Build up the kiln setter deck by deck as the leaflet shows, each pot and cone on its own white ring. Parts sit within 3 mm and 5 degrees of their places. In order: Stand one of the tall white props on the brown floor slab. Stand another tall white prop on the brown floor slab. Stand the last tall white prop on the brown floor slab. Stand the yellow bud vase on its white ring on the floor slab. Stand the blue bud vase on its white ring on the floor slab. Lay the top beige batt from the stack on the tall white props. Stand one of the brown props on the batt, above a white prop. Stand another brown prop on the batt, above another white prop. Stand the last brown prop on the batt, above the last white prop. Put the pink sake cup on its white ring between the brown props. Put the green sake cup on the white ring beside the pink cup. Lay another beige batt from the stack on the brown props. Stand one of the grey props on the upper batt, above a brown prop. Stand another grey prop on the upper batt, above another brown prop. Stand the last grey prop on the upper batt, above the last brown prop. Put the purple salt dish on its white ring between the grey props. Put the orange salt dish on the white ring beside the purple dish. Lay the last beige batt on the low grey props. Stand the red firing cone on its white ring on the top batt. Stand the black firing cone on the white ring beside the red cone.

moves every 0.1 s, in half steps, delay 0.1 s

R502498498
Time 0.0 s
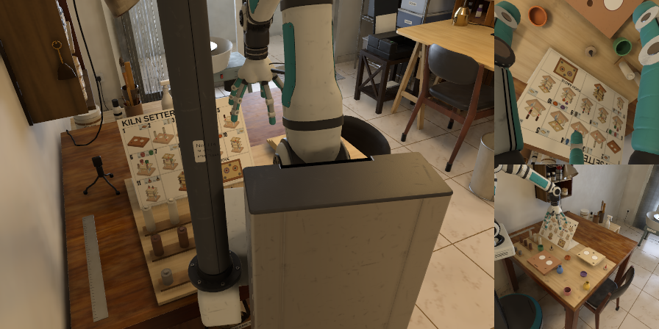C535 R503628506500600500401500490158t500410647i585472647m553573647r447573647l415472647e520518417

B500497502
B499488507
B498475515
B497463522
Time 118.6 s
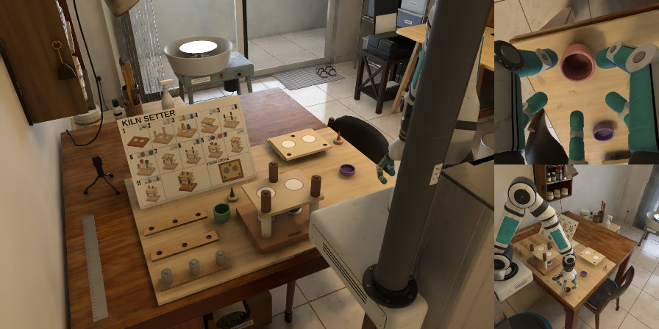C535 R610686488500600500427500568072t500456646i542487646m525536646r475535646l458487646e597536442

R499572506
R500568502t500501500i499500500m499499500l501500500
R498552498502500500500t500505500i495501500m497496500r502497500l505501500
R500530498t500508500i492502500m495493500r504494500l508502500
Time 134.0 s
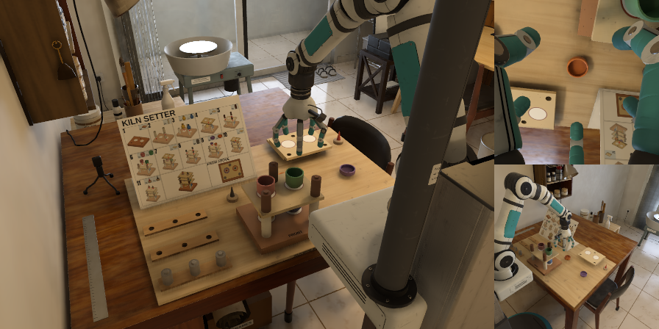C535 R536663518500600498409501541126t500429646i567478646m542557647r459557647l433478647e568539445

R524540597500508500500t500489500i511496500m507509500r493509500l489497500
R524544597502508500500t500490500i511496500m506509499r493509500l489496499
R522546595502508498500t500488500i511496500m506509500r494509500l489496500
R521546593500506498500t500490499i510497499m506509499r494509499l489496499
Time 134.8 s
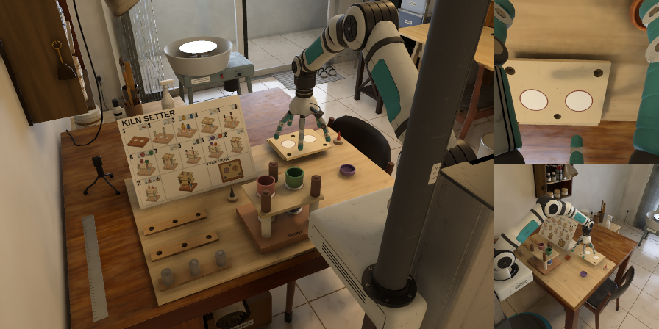C535 R544684559501600496413503550158t500401642i593470642m557579642r443579642l407470642e567570476

R516542570t500489492i511496492m507510492r493510492l489496492
R512530551502502500500t500489491i512496492m507510492r492510492l488496492
R508514526t500489490i512496491m508511491r492511491l488496491
R503504507i509497494l491497494
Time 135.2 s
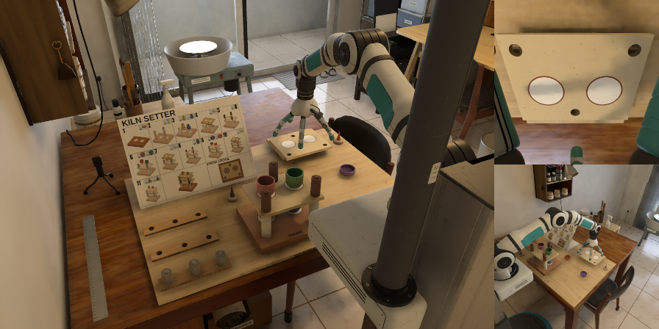C535 R547691571501600496414503552158t500387630i608465632m566592632r433592632l393465632e568584483

hold
Rt500499499
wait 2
R500498500
hold
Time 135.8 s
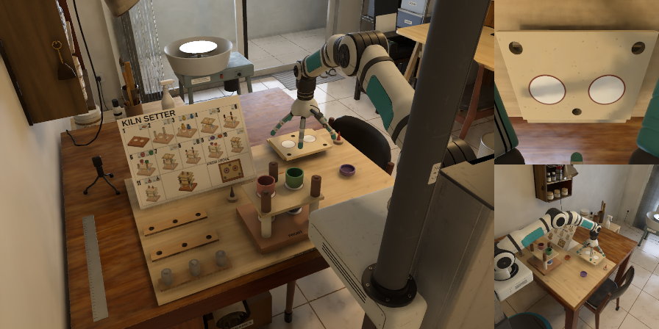C535 R547691571501600497414502552158t500384627i613463628m569596629r431595629l387463629e568584483

hold
R500498498
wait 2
R503524496
R501548496498502500500
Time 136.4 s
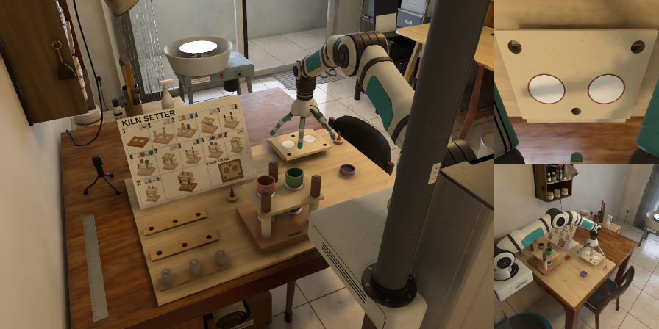C535 R546691571501600497414502552158t500384627i613463628m569596629r431595629l387463629e567585484

R501558496
R500552498500500498500t500502502i498501501m499498501r501498501l502501501
R502540498t500506505i494502504m496495504r504495504l506502504
R502524498t500509507i491503505m495493505r506493505l509503505
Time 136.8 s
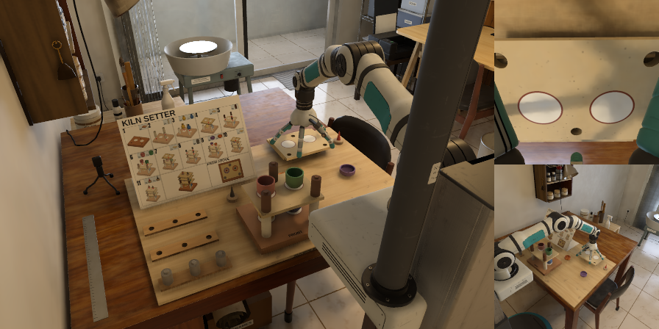C535 R546703571502600496415504552158t500385628i611464630m568594630r432593631l389464630e566593486

R502510498t500511509i489503507m494492507r506492507l510503507
Rt500511508i489503507m494491507r506491507l510504507
Rt500510508i489504508m500501500r507490508l498500499
R503502496t500510507i489504508m501502499r498502498
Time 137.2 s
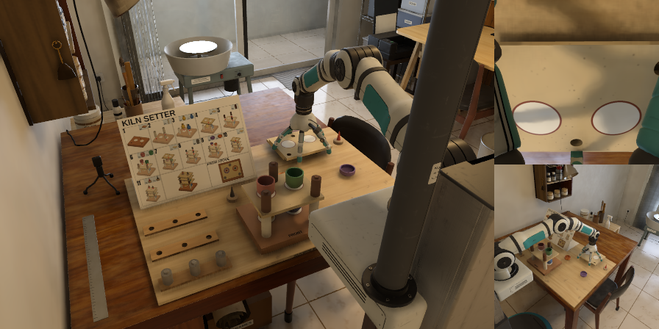C535 R546705571502600497415503552158t500398639i599468638m565588634r437587636l396465634e566593486

Rt500509506i490504507m500502498r498503497
Rt500509504i490503505m501502498
Rt500508502i489503503l499500499
Rt500506501i491503502r499501499
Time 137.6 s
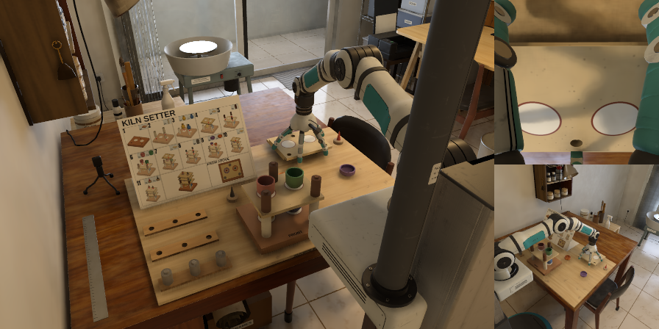C535 R546706571502600497415503552158t500410646i586472645m566591633r436589634l393465633e567593486

Rt500502500
Ri498501500
Rt500499500
hold
hold
Rt500501500
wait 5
Rt500491497i495502502m498497503r502496503l504501503
Rt500502501i479507504m490486510r510485510l516505510
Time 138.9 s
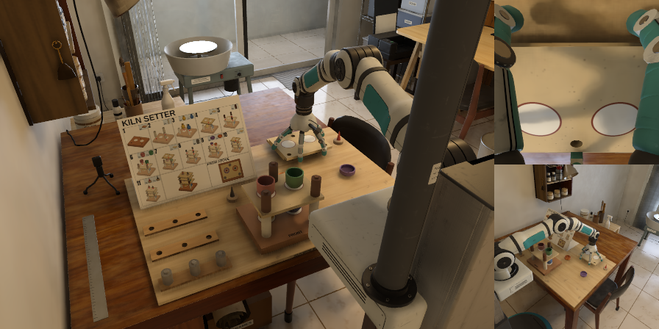C535 R546706571502600497415503552158t500412646i578475647m566591633r436589634l393465632e567593486

Rt500517504i461513501m480473515r520472514l532510515
Rt500529506i451516495m472463516r528461514l544515516
Rt500523503m472464514r528462512l544516515
Rm471465514r528463512l544517515
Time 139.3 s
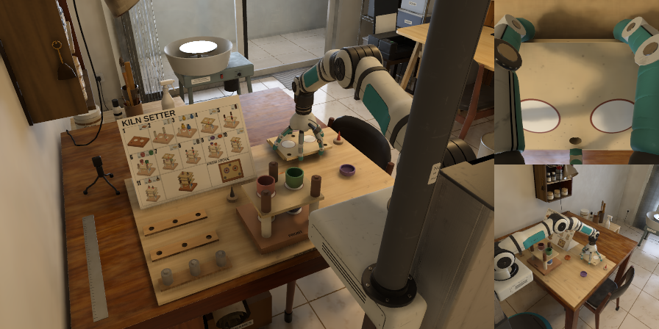C535 R546705571501600498415502552158t500426650i567474649m565584636r438583637l397464635e566593486

Ri456519494
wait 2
Ri457520494
hold
Rm471467514
hold
R505498495i457521494l545518516
R505478495
R503450492
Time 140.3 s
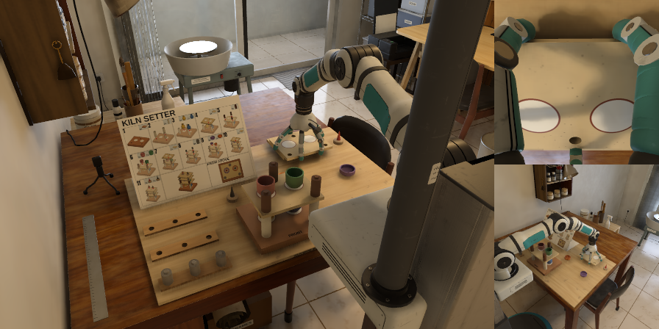C535 R547704571502600497415503552158t500425649i567474649m564584636r439582638l397463635e567592486

R498416487t500515501m471468513l544519515
R494392475i457522494
R489392458
R485402443l545519515
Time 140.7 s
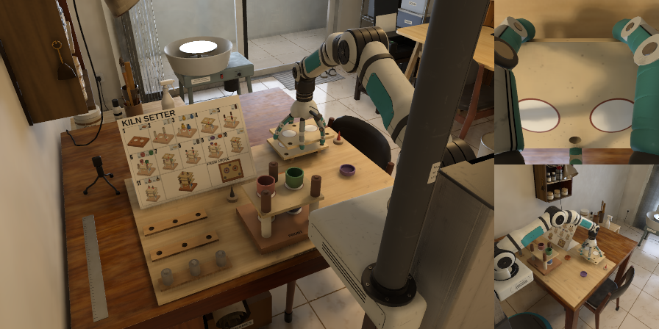C535 R545685566502600497415504552158t500425649i567474649m564584636r438582638l397463635e567576480

R482416430
R479424421r528465511
R479434411
R477442407
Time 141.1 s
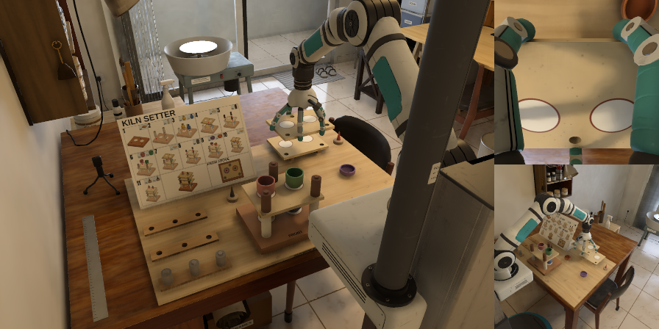C535 R541670549502600497415504552158t500425649i567474649m564584636r438582638l397463635e566557467

R476452403i457523493
R475460400
R475466396i457523494
R475470396
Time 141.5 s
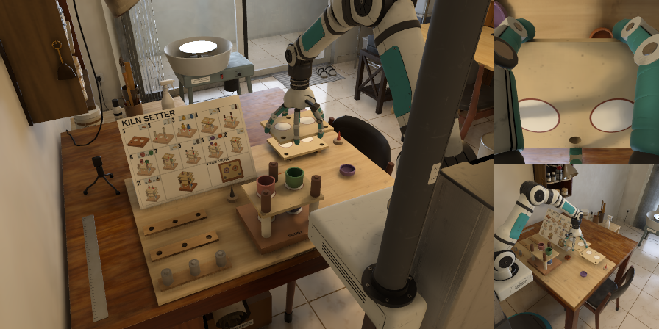C535 R535662528502600497415504552158t500425649i567474649m564584636r438582638l397463635e567543451

R475474396m471469513l545520515
R475478396i458523494
R476484394
R476488394r528464511
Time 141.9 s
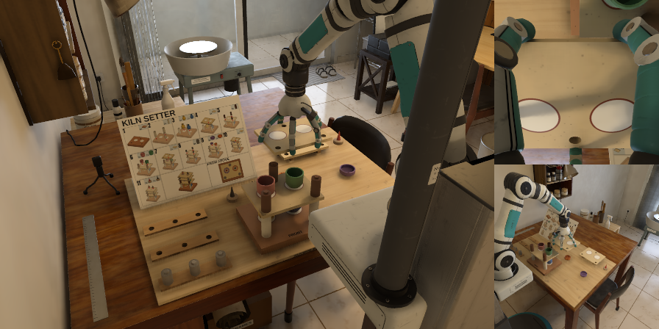C535 R530659506502600497415504552158t500425649i567475649m564584636r438582638l397463635e568535436

R476492394
R475494396t500514501i458524494
R475498396
R477502401500500502500
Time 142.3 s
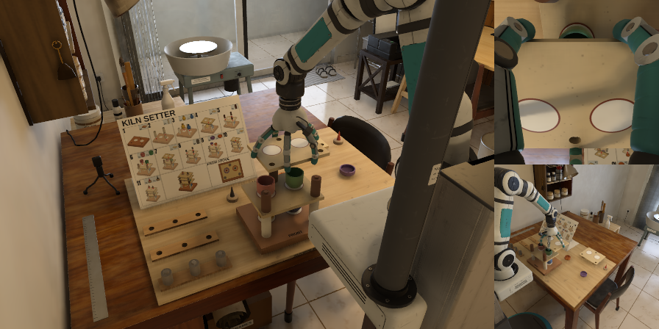C535 R524658484502600497415504552158t500425649i567475649m564584636r438582638l397463635e570530424

R483508420
R489510443
R495506471
hold
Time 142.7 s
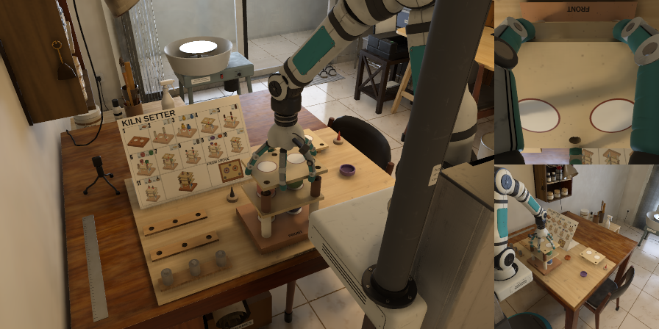C535 R521661471502600497415504552158t500425649i567475649m564584636r438582638l397463635e571529419

hold
hold
hold
R501506496504498501500r529464511
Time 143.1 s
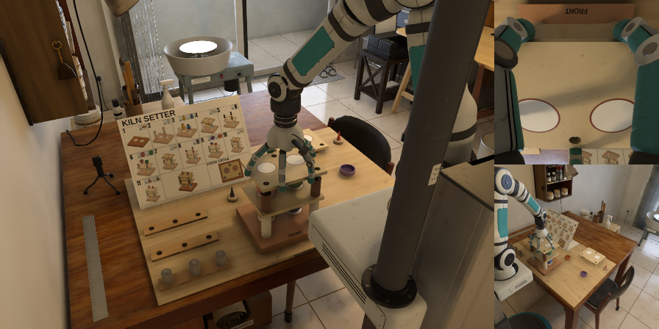C535 R521661471502600496415504552158t500425649i567475649m564584636r438582638l397463635e571529419

R501518496l546521515
R501520496
R502514500502500502500
R502506498
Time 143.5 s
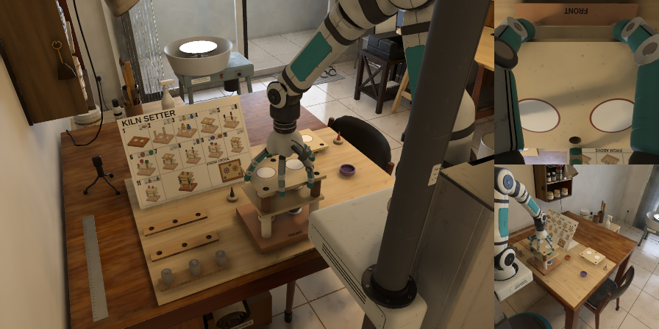C535 R520666471502600497414503551158t500425649i567475649m564584636r438582638l397463635e568530421

Ri458525494
hold
Rt500513501
R502500498t500510501i467514498m479476512r522473511l534514514
Rt500503500i489506501m493493505r507491505l511505506
Rt500500501i501500500m500501500r500501500l499500500
R504498499t500500501m500501499
Rt500500501m500500499r500500499l499500500
Rt500499500i500500501m500500499r500500499
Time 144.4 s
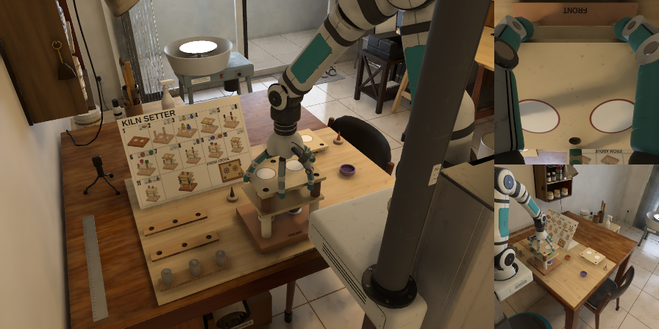C535 R520666470501600498414502551158t500423650i569474649m566586634r437585636l394462633e568530421

R502498500t500497500i502500501m501502499r499502499l497499499
Rt500487496i511498500m504507496r496507496l494499496
Rt500478490i520496494m505511492r494510493l495500496
Rt500475486i524495488m503507495l497501497
Rt500478486i526494485m501503498
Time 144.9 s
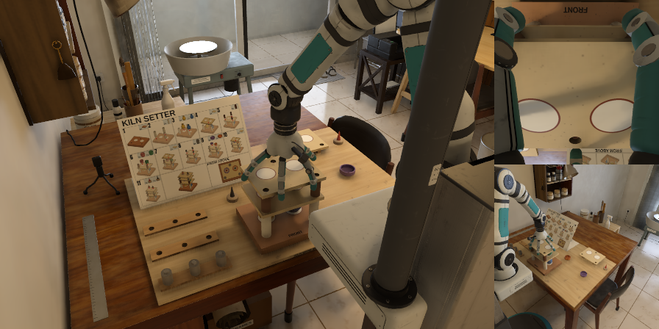C535 R520666471501600498414502551158t500406643i584471647m569594630r432592631l389462630e568530421

Rt500483488i523494485l498501499
Rt500488491i517495489
Ri509497493
hold
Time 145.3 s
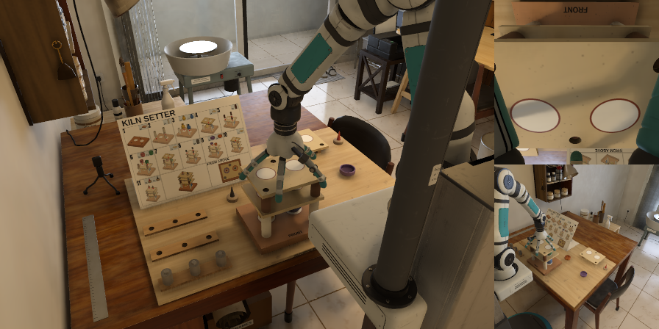C535 R520666471501600498414502551158t500384628i610464630m570596628r432593630l387463628e568530421

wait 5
R504498499
hold
hold
hold
R502488498
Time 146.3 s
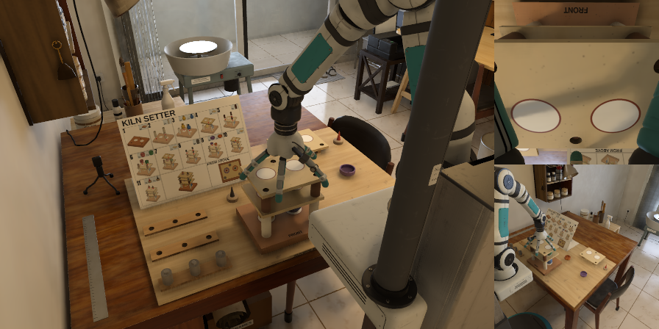C535 R520666470501600498414502551158t500383627i611464629m570596628r432593630l387463628e569529421

R502478498
R502470500
R502466498t500502501i498501501m498498501r502499501l502501501
R497460493t500505504i494502504m496495504r504495504l506502504
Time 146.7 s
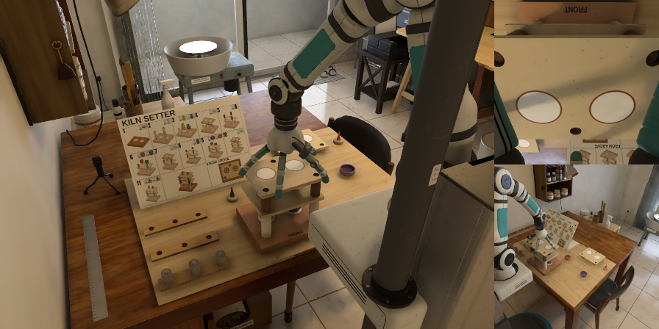C535 R520660470501600498414502551158t500383627i610464630m570595629r432593631l388463629e572528418

R490460488500502500500t500508507i491503505m494492505r506493505l509503505
R479468482500504500500t500510509i490503507m494492506r506491507l511504507
R472480475500504500500t500511509i490504508m494492507r506491508l511504508
R466486472500504500500t500511508i489504508m494492508r507491508l511504508
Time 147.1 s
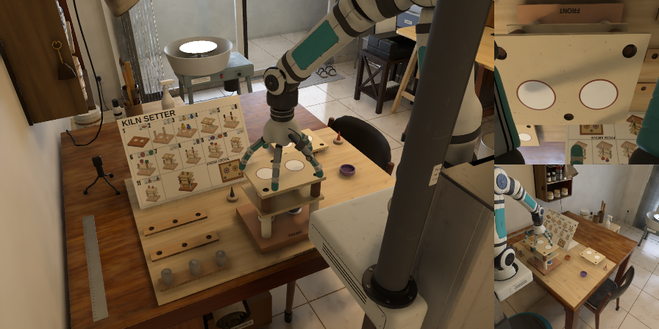C535 R516654467501600499415502553158t500395637i600468638m562585637r439584638l400467637e574527414

R467490470500504500500t500511508i489504508m493491508r507490508l511503508
R467494470500504502500t500511507i489503507m493490507r507490506l511503507
R467496470500504502500t500511504i489503504m493490505r507490503l511503505
R467498470500504500500t500510502i488504502m493490503r507491502l511504503
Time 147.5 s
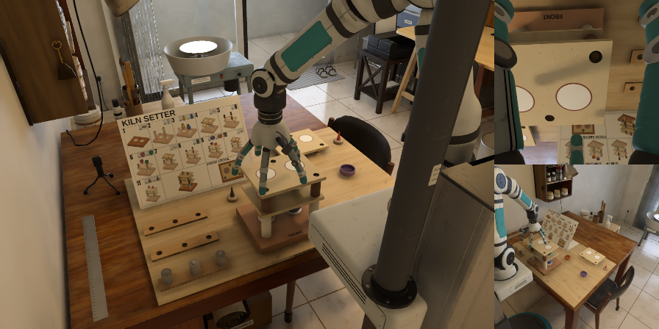C535 R508653460501600499417501556158t500409646i586472646m554574645r448572646l413471645e572527413

R467498470500504500500t500507500i489504500m494492501r506492500l510504501
R467500470500504502500i490503500m494493500r506492500l509503500
R467502470500506502500t500502500i490503500m495493500r506492500l509503500
R467504470t500504500i490503500m494492500r506492500l510503500
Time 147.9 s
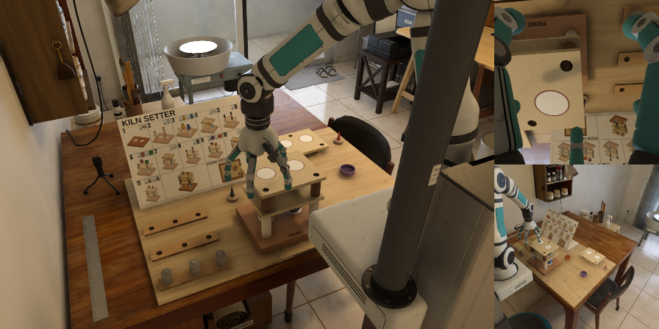C535 R500653454501600499419501559143t500416646i572476647m546564646r456561647l426476647e569528413

R467504470500504502500t500507500i490503500m494491500r506491500l510503500
R466506472500506502500t500509500i490504500m493491500r507491500l511503500
R466508472500506500500t500510500i489504500m493491500r507491500l511503500
R467508470500504500500t500511500i489504500m493491500r507491500l511504500
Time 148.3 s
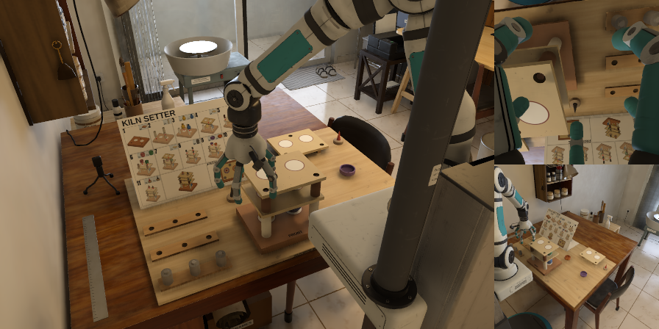C535 R493655448501600499421501562118t500426647i560481647m538553646r464550647l438480646e564529413

R467510470502504502500t500510500i489503500m494491500r507491500l511504500
R469510470502504502500t500510500i489503500m494491500r507490500l511504500
R470512473500504502500t500510500i489503500m493491500r507490500l511503500
R468514472500504502500t500510500i489504500m493490500r507490500l511503500
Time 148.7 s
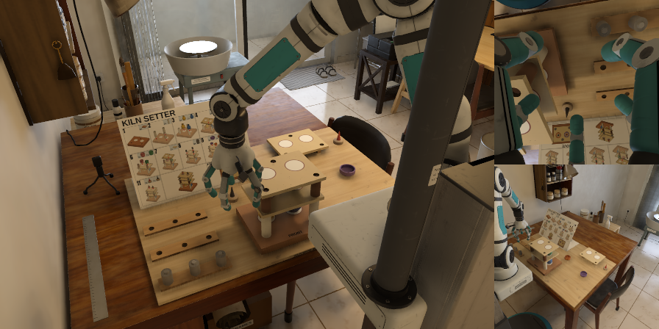C535 R485657442500600500423500564091t500440647i547485647m531542646r472539647l451484647e559531413

R468516472500506500500t500509500i489504500m493490500r507491500l511504500
R470520473t500510500i488504500m493490500r507491500l511504500
R472522475500504502500t500510500i489503500m493491500r504494500l511504500
R477526478t500511500i495502500m494492500r503495500l506502500
